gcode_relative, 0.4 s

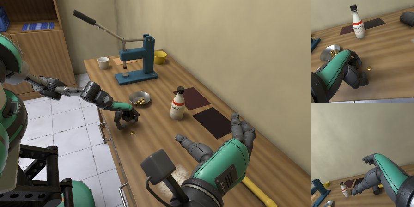R 515 -359 1188, 38 87 -32, 90 -25 36, 96, tips 15 -12 123, 21 106 124, 4 106 125, -13 107 122, -28 104 102. L 462 1 870, 10 -38 -92, -97 -25 0, 15, tips 17 -26 106, 17 -68 108, 7 -44 74, -9 -40 66, -22 -39 59. Camera 300 -540 1454, 36 69 -63, 91 -42 5

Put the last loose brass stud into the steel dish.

T2 G91 G1 X7.4 Y-19.4 Z-16.5 A0.0 B0.0 C0.0 S15.7
